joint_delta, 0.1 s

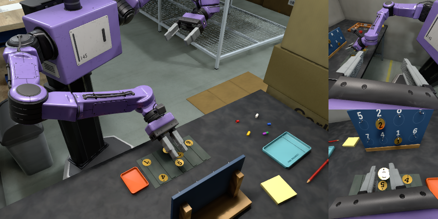R joints 90 38 74 103 -3 89 73, 650 -168 931, 84 -23 -49, -25 -97 2, 30. L joints 150 58 31 108 28 -77 100, 440 143 1139, -14 -92 -37, -97 21 -14, 94. Torso joints 723. Camera 904 -635 1554, -42 63 -65, 83 56 1

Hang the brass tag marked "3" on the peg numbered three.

R520567463521369502548499 L500500500500500500501500
